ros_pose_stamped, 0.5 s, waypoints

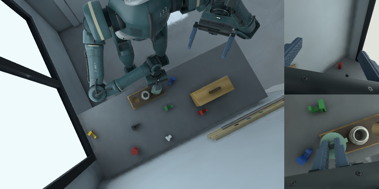R 375 -31 143, 43 0 -90, 0 -100 0, 12. L 359 123 577, 76 -64 -7, -64 -74 -20, 110. Base. Camera 504 -159 1213, -11 3 -99, 33 94 -1
right_pose: {position: {x: 0.3754, y: -0.0309, z: 0.1432}, orientation: {x: -0.975, y: 0.001, z: -0.220, w: 0.001}}
right_gripper: {position: 0.0123}
left_pose: {position: {x: 0.3585, y: 0.1234, z: 0.5766}, orientation: {x: 0.658, y: -0.320, z: 0.662, w: 0.166}}
left_gripper: {position: 0.1100}
base: {forward: 0.0000, left: 0.0000, turn_left: 0.000}

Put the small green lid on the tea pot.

right_pose: {position: {x: 0.3736, y: -0.0302, z: 0.1272}, orientation: {x: -0.976, y: 0.001, z: -0.219, w: 0.001}}
right_gripper: {position: 0.0000}
left_pose: {position: {x: 0.3587, y: 0.1228, z: 0.5766}, orientation: {x: 0.658, y: -0.320, z: 0.661, w: 0.166}}
base: {forward: -0.0003, left: -0.0001, turn_left: 0.000}
